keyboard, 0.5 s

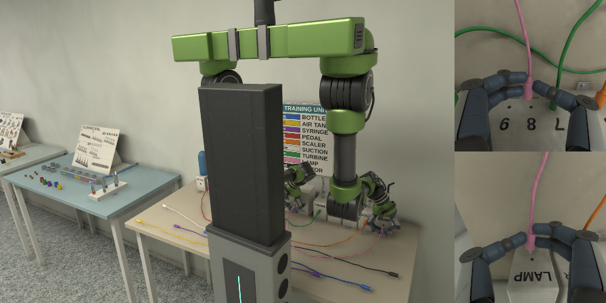R 592 823 1156, 0 100 0, -88 0 48, 7, tips 0 -12 128, 12 11 131, -12 12 131. L 255 822 1381, 0 100 0, -78 0 63, 7, tips 0 11 128, 12 -12 130, -12 -15 130. Base. Camera 866, -3 33 94, 100 8 0

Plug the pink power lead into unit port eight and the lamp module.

R> d7 f1 w15 q2 x7 L> d5 f2 w15 q3 j1 x7
